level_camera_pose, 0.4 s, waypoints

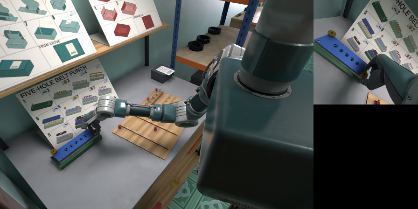R -274 670 568, 1 100 0, -84 0 54, 9, tips 13 30 124, 16 63 125, 6 44 70, -10 40 61, -21 40 56. Base. Camera 736, 2 66 75, 100 -3 0
R431667392501600500416500554009t500500500i500500500m500500500r500500500l500500500 B500500500

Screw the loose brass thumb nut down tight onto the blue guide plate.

R431667392500600500422500563000t506531487i505470486m500500495r500501496l500501497
